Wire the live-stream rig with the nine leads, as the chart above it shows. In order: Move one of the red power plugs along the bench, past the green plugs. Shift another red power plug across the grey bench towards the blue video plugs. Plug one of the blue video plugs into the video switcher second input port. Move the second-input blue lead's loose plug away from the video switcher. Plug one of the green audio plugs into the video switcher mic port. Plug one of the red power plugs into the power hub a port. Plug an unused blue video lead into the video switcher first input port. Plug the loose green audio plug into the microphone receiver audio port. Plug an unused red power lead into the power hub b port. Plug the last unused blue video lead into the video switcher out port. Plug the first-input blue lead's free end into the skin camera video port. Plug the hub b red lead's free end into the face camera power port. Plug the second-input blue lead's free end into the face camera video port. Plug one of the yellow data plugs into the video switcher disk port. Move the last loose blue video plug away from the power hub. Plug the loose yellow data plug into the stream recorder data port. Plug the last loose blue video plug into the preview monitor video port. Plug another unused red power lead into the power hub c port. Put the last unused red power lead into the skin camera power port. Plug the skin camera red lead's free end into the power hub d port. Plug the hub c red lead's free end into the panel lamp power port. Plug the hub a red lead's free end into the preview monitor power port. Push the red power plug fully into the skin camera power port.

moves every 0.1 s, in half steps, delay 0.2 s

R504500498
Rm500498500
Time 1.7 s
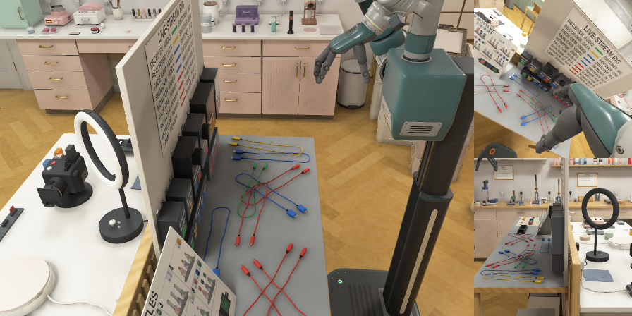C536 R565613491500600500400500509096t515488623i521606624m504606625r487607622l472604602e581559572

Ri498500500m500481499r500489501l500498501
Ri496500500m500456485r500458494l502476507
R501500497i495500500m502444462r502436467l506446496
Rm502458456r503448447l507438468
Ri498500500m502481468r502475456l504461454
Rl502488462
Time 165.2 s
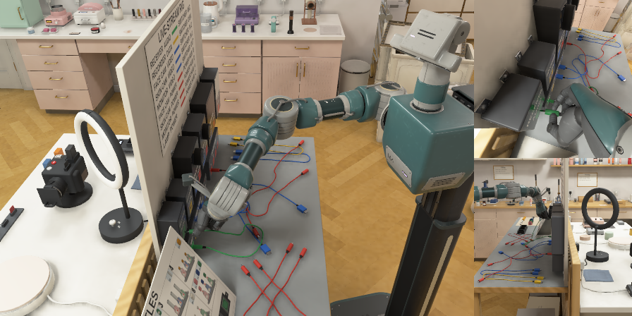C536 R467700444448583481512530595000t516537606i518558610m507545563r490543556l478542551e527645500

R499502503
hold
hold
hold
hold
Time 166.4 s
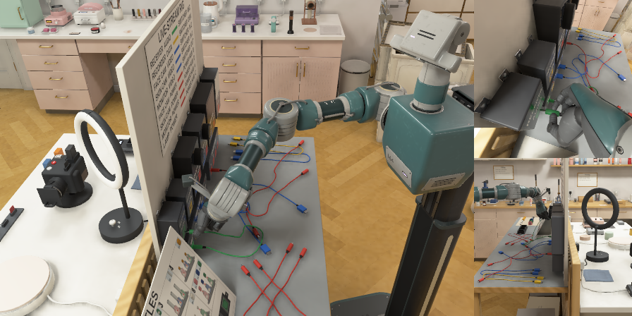C536 R467701444448583481512530595000t516537606i518558610m507545563r490543556l478542551e528646500

hold
R500498500
R500496500
hold
R498494501t506526482i508470472
R497494499
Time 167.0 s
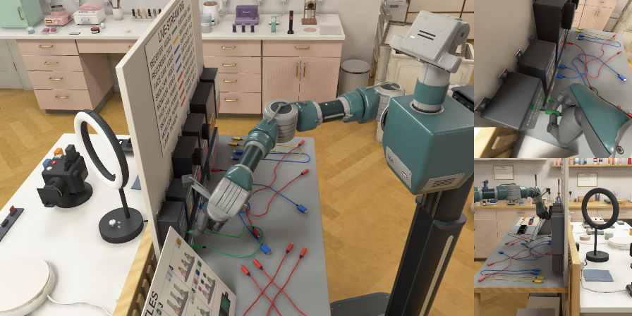C536 R467701444448583481512530595000t516537606i518558610m507545563r490543556l478542551e528647500

R497494499
hold
Rt506524483i508471473
Rt505520487i507474478m500501499
R503498501t505519488i506475479r500500499
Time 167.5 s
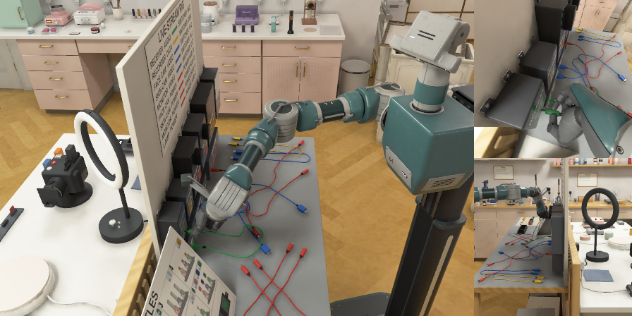C536 R466700444448583481512530595000t516538606i518558610m507545563r490543556l478542551e528647500

Rt504515491i505478483l500501499
Rt503512494i504482486
Rt504516491i505480484l501500500
Rt504520488i505478482
Rt505522486i506477480m500500501r500500501
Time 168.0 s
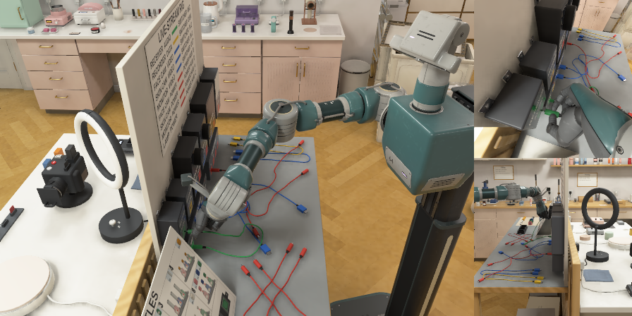C536 R466700444448583481512530595000t516536607i519556610m507546562r490543555l477542550e528647500

R500500500t505525483i506475477
R498500501t506527480i507473474
R496502500t506528479i508472473
R494502500
Rt506528480
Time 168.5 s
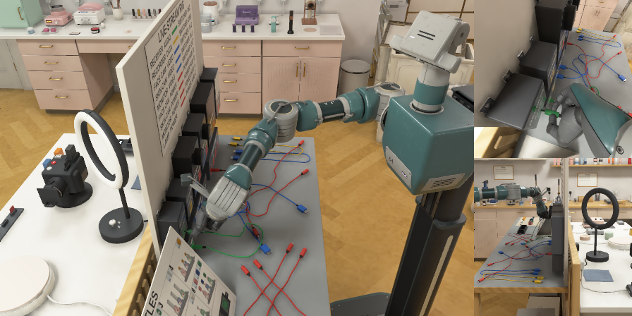C536 R466700444448583481512530595000t516536607i518556610m507546563r490543556l478542550e528647500

hold
hold
R492500501
R489500500
R488500498
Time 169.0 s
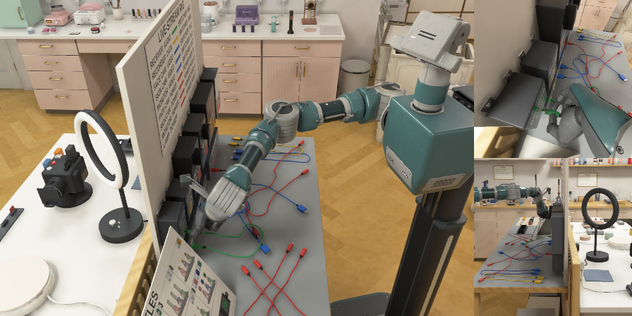C536 R466700444448583481512530595000t516536607i518557610m507546563r490543556l478542550e528647499

R487498499
R482498499
R480498498501500502500
R480498498t507525482i508470472
R478498498t508525480i508469475
